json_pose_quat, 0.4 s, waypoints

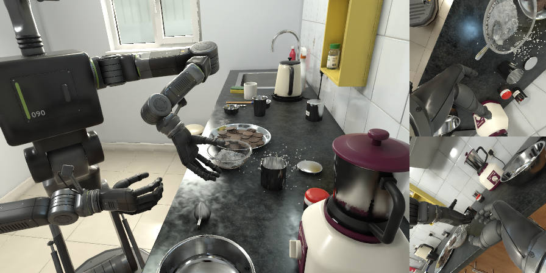R 387 163 1009, -26 97 0, 97 26 0, 42, tips 15 18 124, 21 75 125, 4 75 125, -12 76 121, -28 78 109. L 459 342 1039, 84 50 -21, 26 -2 97, 96, tips 15 10 124, 21 -103 125, 4 -104 126, -12 -105 122, -27 -100 105. Camera 980 -40 1410, -76 50 -42, 57 82 -6
{"right": {"position": [0.387, 0.163, 1.009], "rotation": [0.560, -0.431, -0.560, -0.431], "gripper": 0.042, "thumb": [0.015, 0.018, 0.124], "index": [0.021, 0.075, 0.125], "middle": [0.004, 0.075, 0.125], "ring": [-0.012, 0.076, 0.121], "little": [-0.028, 0.078, 0.109]}, "left": {"position": [0.459, 0.342, 1.039], "rotation": [0.267, 0.433, 0.648, 0.567], "gripper": 0.096, "thumb": [0.015, 0.010, 0.124], "index": [0.021, -0.103, 0.125], "middle": [0.004, -0.104, 0.126], "ring": [-0.012, -0.105, 0.122], "little": [-0.027, -0.100, 0.105]}}

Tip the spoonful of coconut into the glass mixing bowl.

{"right": {"rotation": [0.560, -0.431, -0.561, -0.432]}, "left": {"position": [0.498, 0.353, 1.073], "rotation": [0.220, 0.615, 0.526, 0.545], "index": [0.021, -0.104, 0.125], "middle": [0.004, -0.104, 0.125], "little": [-0.028, -0.102, 0.103]}}
